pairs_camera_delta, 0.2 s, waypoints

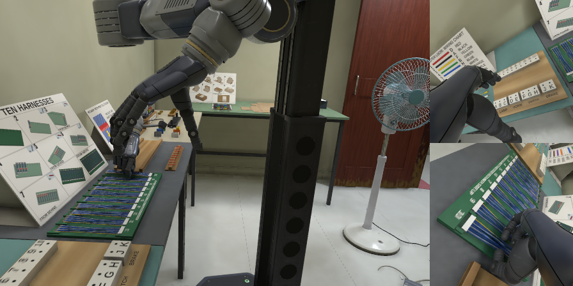R -292 109 1012, -14 95 28, 4 29 -96, 9, tips 18 30 106, 18 62 108, 6 44 67, -10 42 59, -22 41 54. L -87 0 465, -4 96 28, 98 -1 19, 96, tips 15 12 123, 21 -106 124, 4 -106 125, -13 -107 122, -28 -104 102. Base. Camera 411, 4 -96 -28

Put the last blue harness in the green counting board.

R: position x=+0 y=+3 z=+1 rotation rx=-0.1 ry=-0.1 rz=+0.2 grip=-3 thumb thumb_x=+0 thumb_y=+1 thumb_z=-1 index index_x=+1 index_y=-4 index_z=-2 middle middle_x=+0 middle_y=+0 middle_z=+0 ring ring_x=+0 ring_y=-1 ring_z=+0 little little_x=+0 little_y=+0 little_z=+0 | L: position x=+0 y=+0 z=+0 | base forward=+0 left=+0 turn_left=+0.0
